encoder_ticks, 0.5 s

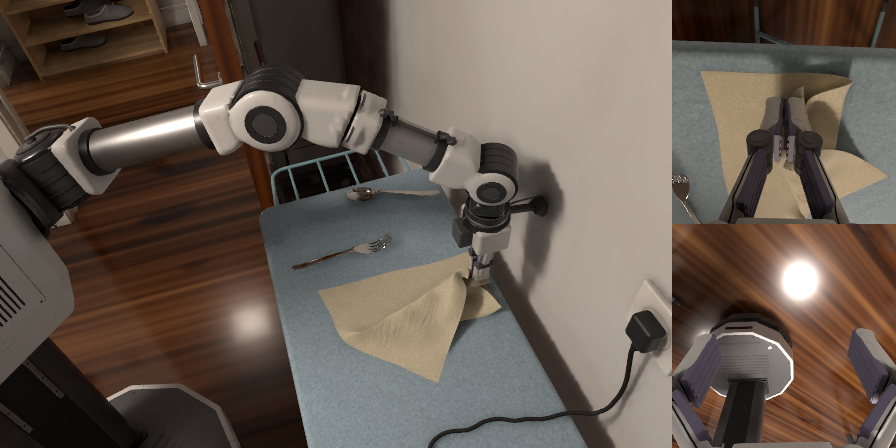R joints 117 0 68 0 -49 0, 679 -247 899, 0 0 -100, 0 -100 0, 96. L joints 112 26 46 -11 -65 25, 675 517 929, -1 0 -100, 70 -71 -1, 2. Torso joints 646. Camera 840 -56 1701, -42 53 -74, 85 51 -11
3381,2048,2822,2048,1491,2048,96,3325,2341,2569,1926,1309,2334,2,646

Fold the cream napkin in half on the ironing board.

3380,2048,2822,2048,1492,2048,96,3322,2376,2614,1910,1360,2318,1,646
